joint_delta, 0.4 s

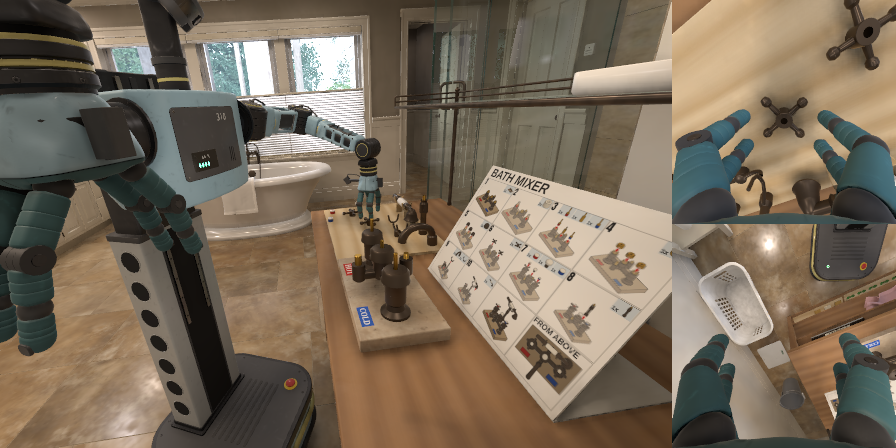R joints -34 85 60 116 -82 116 113, 344 -428 304, 0 0 -100, 0 100 0, 112, tips 19 -66 131, 19 66 131, -19 66 131, -19 -66 131. L joints 73 89 -93 109 83 -71 -74, 381 428 64, 0 0 -100, 10 99 0, 69, tips 18 43 131, 19 -43 130, -19 -43 131, -19 43 131. Torso joints 650. Base. Camera 586 -578 416, -30 89 -36, 95 29 -7

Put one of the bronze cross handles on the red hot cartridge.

L470478482475484545503501t500500500i500500500m500500500r500500500 B500500500
